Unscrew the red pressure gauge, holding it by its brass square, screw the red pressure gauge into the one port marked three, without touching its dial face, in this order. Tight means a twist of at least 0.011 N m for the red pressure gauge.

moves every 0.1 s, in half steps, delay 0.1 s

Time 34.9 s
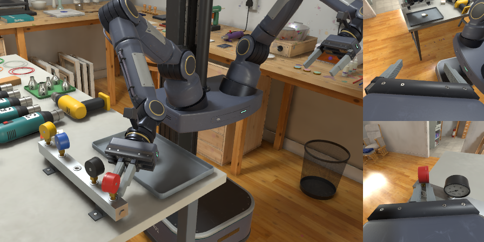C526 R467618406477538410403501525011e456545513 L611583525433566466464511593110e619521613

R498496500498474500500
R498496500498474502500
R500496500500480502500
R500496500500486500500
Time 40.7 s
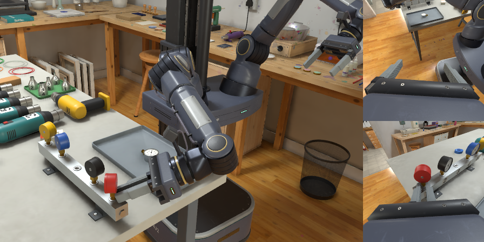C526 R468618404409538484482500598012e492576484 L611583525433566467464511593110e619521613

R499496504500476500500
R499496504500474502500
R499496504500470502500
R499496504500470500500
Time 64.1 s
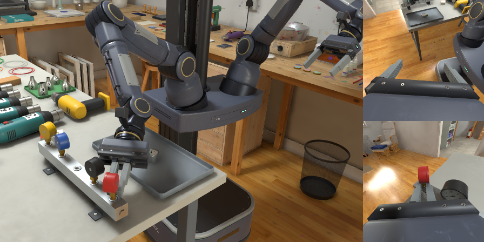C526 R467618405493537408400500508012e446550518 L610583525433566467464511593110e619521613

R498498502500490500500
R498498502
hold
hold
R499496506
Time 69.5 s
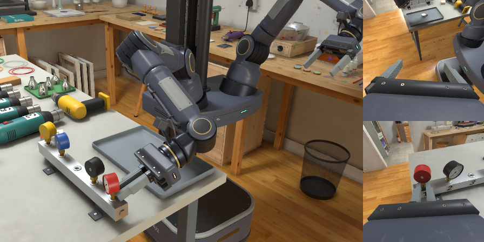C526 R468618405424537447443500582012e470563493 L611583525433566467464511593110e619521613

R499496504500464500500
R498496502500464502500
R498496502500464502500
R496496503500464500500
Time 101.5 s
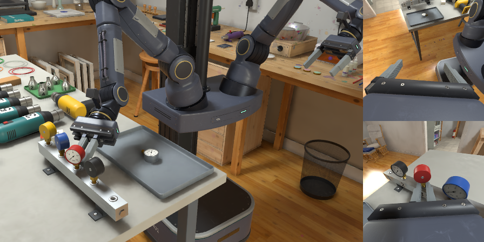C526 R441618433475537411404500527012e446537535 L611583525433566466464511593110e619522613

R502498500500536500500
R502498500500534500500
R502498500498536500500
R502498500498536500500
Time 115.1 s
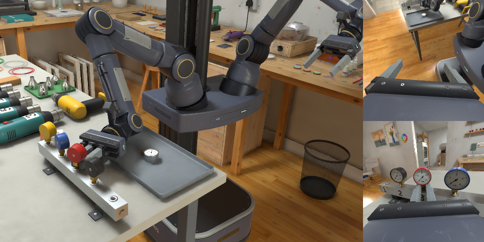C526 R441617431457500410410500543012e437556524 L611583525433566466464511593110e619521613

R500494500498536500500
R498494500498536500500
R498494502498536502500
R498494502498536502500
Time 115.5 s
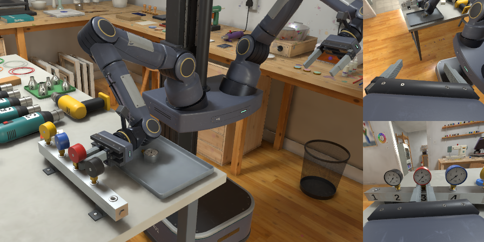C526 R441617431434500425425500566012e441562515 L611583525433566466464511593110e619521613

R498496500498536500500
R498496500498536500500
R498496502498536502500
R498496502498536502500
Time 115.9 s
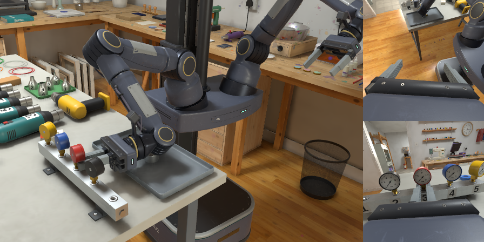C526 R441617431416500446446500584012e446569506 L611583525433566466464511593110e619521613

R498496502498536502500
R498496502498536502500e541526464
R498496502498536502500e549516465
R498496502500536502500e553516464
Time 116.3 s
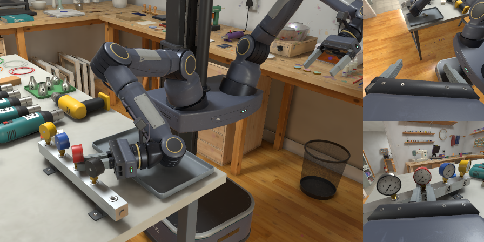C526 R441617431404500471471500596012e453575498 L611583525433566466464511593110e619521613

R498496502500536502500e558512465
R498496502498530502500e555506472
R500496502498522502516e545502479
R500496502500512502500
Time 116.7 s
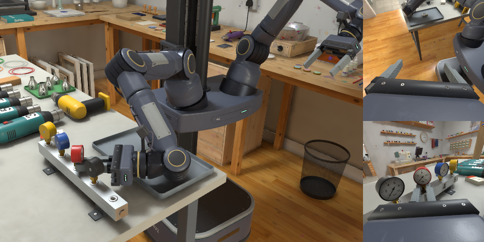C526 R441617432400500496496500600012e464577491 L611583525433566466464511593110e619521613

hold
hold
hold
hold
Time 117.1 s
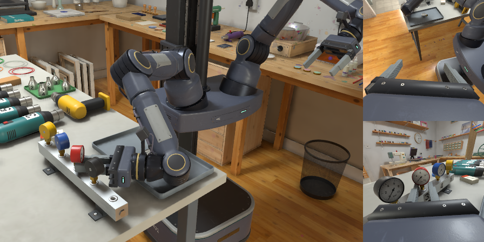C526 R441617432400499502502500600028e467577490 L610583525433566466464511593110e619521613

R500498502
hold
hold
R500498502
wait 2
R507498503
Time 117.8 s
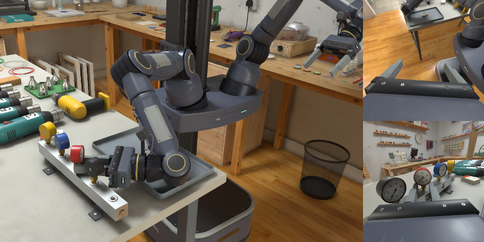C526 R441617431400499501501500600028e467577490 L611583525433566466464511593110e619521613

R512498502e516494496
R519498503500498500500e520490495
R523496503500492498500e512482500
R521496505499482490500e502456512
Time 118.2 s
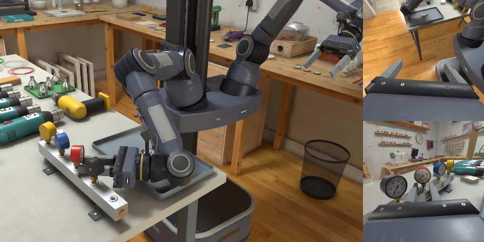C526 R444617431400499500500500600028e470576489 L611583525433566467464511593110e619521613

R517494508501468482489e494422527
R508494511504452473500e481392551
R500496516508440471500e460386574
R494498517510434474500
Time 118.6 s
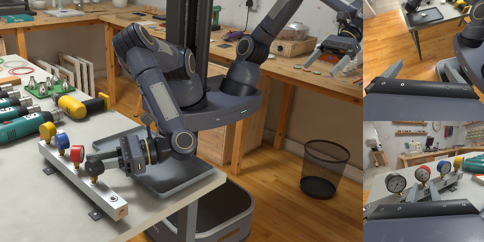C526 R447617433405514472472500596028e468560496 L611583525433566467464511593110e619521613

R494498517511430478500
R496498517512432484500e458422601
R496494517512432488500e468430602
R494496513509434493500
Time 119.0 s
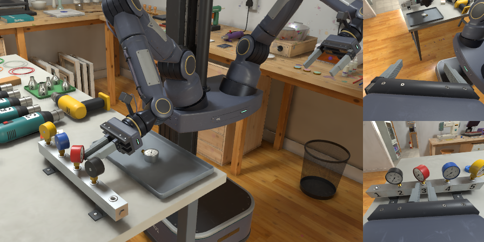C526 R445617436434530431428500569017e458540516 L611583525433566467464511593110e619521613

R491496509507436495500
R489502506506440497500e471482567
R488502502504444497500e444508563
R488502500502448498500e423532566
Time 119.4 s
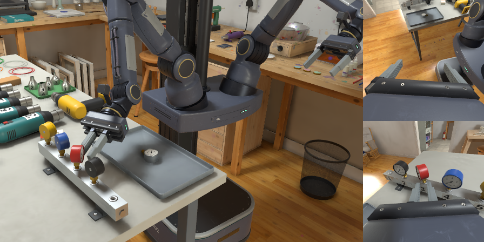C526 R444617438472536411405500530017e454531533 L611583525433566467464511593110e619521613

R486498500500456500500e413548569
R488496500498468500500e420556564
R490492499498482500500e451538541
Re480516517
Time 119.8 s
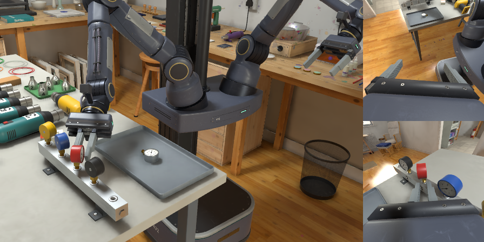C526 R442617438498538407400500502017e438540547 L610583525433566467464511593110e619521613

hold
hold
R501500492
R500500484e494512487
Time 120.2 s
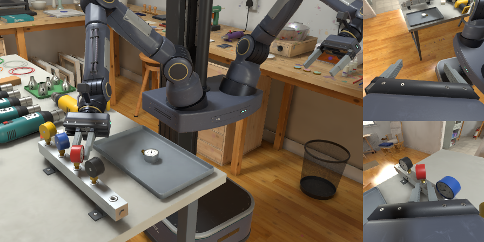C526 R441617437499537407400500501017e435542549 L611583525433566467464511593110e619521613

R499502482e490516489
R500502486e491516491
R501500492e493512495
R499498496500500500492e494508499
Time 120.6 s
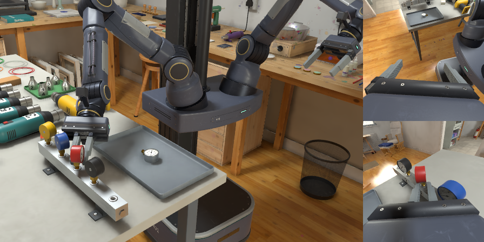C526 R441618433499537407400500501017e434545547 L611583525433566467464511593110e619521613

R500498500e496506499
Re498502500
hold
R500498502
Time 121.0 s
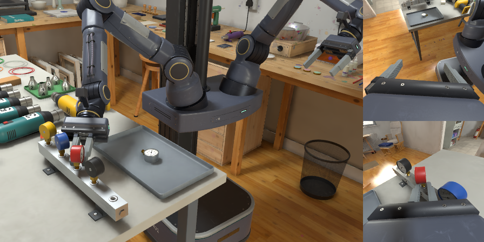C526 R441618433499537407400500501012e433546547 L611583525433566466464511593110e619521613

hold
R500498502500502500500
R502498502500510500500
R502498502500518500500
R504498501500526500500
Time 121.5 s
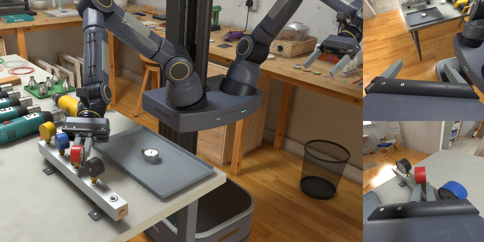C526 R441618433496537407400500504012e435544545 L610583525433566466464511593110e619521613

R504498501498534500500
R502498500500536500500
R502498500500536500500
R502498500500536500500
